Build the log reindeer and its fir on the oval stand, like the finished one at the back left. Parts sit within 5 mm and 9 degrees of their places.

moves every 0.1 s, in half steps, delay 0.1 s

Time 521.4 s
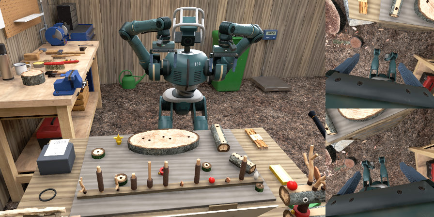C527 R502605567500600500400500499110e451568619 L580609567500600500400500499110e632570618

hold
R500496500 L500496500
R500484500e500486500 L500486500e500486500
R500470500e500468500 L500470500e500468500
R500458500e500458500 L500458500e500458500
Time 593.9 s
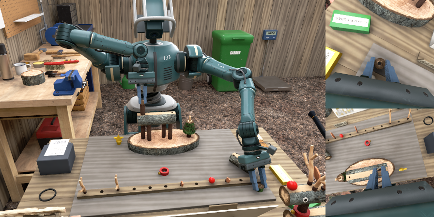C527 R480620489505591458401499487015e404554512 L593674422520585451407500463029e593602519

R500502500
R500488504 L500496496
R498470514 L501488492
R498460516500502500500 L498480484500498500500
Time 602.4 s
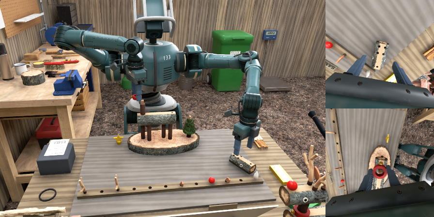C527 R476614490500600500455500589036e405555511 L583658457500600500580500560074e601586528

R519514508 L498550504
R508520503 L498552502
R502524500 L500548500
R500524500 L500538500
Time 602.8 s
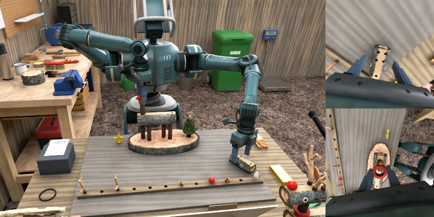C527 R479617491500600500455500589036e407555509 L583669458500600500580500560074e601591527

R500522500 L500526500500498500460
R500518500 L500514498500498500460
R500514500 L500504500500500500460
L498500500500502500460
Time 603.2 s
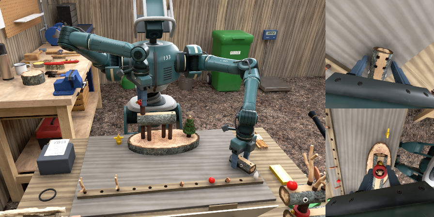C527 R479622491500600500455500589036e407556508 L583674458501600500580500560057e600593526

R500502500 L500500500500500500460
L500500500500500500490
L500500500500500500490
L500500500500500500490
hold
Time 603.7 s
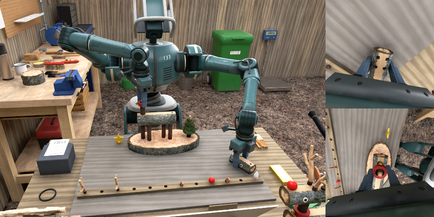C527 R479622491500600500455500589036e407557508 L583674458500600500580500560048e600593526

hold
R500514500
R500530500
R500542500
R500544500
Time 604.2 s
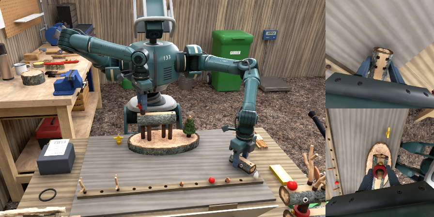C527 R479628491500600500455500589036e407559507 L583674458500600500580500560048e600593526

R500538500e505506493
R500526500500500500513
R500512500
hold
